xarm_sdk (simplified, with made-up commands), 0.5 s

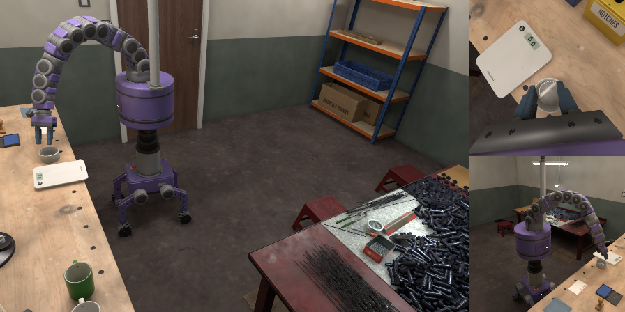R 550 361 356, 13 43 -89, 92 -39 -5, 40. Base. Camera 337 1944 1241, -38 -75 -53, -91 39 10
arm.set_servo_cartesian([550.0, 360.5, 356.0, -176.6, -26.4, 65.6])
arm.set_gripper_position(362)
base.move(0.0, 0.0, 0.0)

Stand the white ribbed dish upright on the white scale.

arm.set_servo_cartesian([568.4, 320.7, 327.5, -176.7, -26.2, 68.5])
arm.set_gripper_position(419)
base.move(0.0, 0.1, 0.0)
